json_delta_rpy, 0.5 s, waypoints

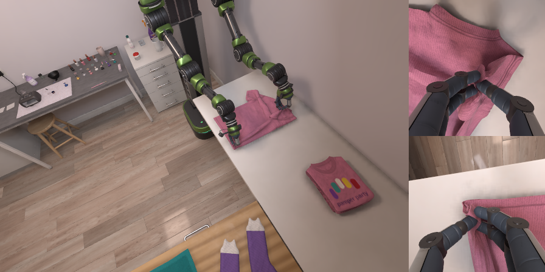R 838 -128 39, 13 0 -99, -99 4 -13, 0, tips 0 -7 144, 12 5 146, -12 4 147. L 784 233 76, 8 0 -100, 93 35 8, 0, tips 0 8 145, 12 -3 146, -12 -5 147. Base. Camera 1329 -405 1009, -54 12 -83, 42 89 -15

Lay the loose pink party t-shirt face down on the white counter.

{"right": {"position": {"x": -3.3, "y": -0.2, "z": -9.2}, "rotation": {"roll": -0.1, "pitch": 2.6, "yaw": 0.5}, "thumb": {"thumb_x": 0.0, "thumb_y": 31.7, "thumb_z": -21.6}, "index": {"index_x": 0.0, "index_y": -25.2, "index_z": -15.3}, "middle": {"middle_x": 0.0, "middle_y": -27.5, "middle_z": -16.5}}, "left": {"position": {"x": -26.9, "y": -2.3, "z": -34.6}, "rotation": {"roll": 0.1, "pitch": 4.3, "yaw": 0.0}, "thumb": {"thumb_x": 0.0, "thumb_y": -33.0, "thumb_z": -23.1}, "index": {"index_x": 0.0, "index_y": 25.3, "index_z": -15.7}, "middle": {"middle_x": 0.0, "middle_y": 26.3, "middle_z": -16.2}}, "base": {"forward": 0.2, "left": 0.0, "turn_left": 0.0}}
